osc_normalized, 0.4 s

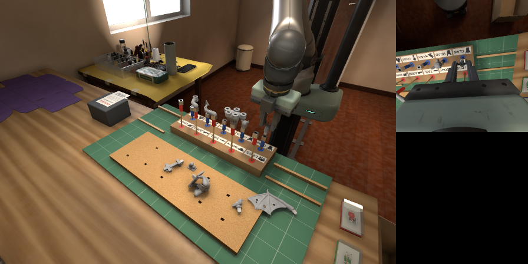R 600 34 142, -17 -2 -99, 13 99 -4, 23. Base. Camera 1122 138 491, -66 -44 -61, -56 83 0

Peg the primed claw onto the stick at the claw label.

[0.002, 0.003, -0.050, -0.017, 0.047, -0.037, 0.64, 0.000, 0.000, 0.000]
